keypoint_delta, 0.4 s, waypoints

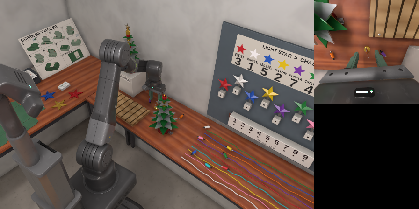R -15 1027 1155, 0 100 0, -83 0 56, 48. Base. Camera 1112, 0 68 73, 100 0 0

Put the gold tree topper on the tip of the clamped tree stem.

R500505499500500501500499502 B500500500
